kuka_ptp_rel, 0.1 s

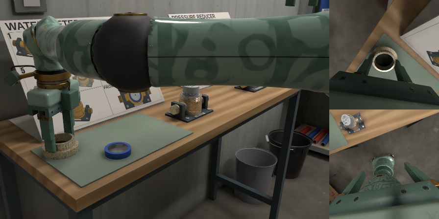R joints 147 30 -92 105 -92 123 -145, 398 -104 318, 0 0 -100, 0 -100 0, 110. L joints 101 49 -91 58 123 -104 73, 622 443 29, 1 0 -100, 53 -85 1, 58. Torso joints 215. Base. Camera 37 673 319, 69 -63 -35, -67 -74 2

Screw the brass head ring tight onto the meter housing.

L: GRIP(50.3)
